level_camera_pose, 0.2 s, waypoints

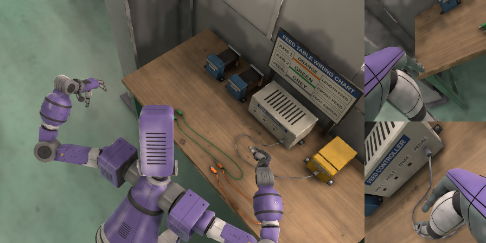R 328 1457 699, -49 31 81, 78 56 26, 9, tips 15 30 124, 15 64 125, 6 43 74, -10 40 66. L -416 1343 917, 0 100 0, -61 0 -79, 96, tips 15 12 123, 21 -106 124, 4 -106 125, -13 -107 122. Base. Camera 1565, 0 86 50, 100 1 0
R582864425451531581578556526009t500500500i500500500m500500500r500500500 L396836479500600500439500421096t500500500i500500500m500500500r500500500 B500500500

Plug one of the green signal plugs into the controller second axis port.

R570864435448540575583544534009t501500500 L396836480
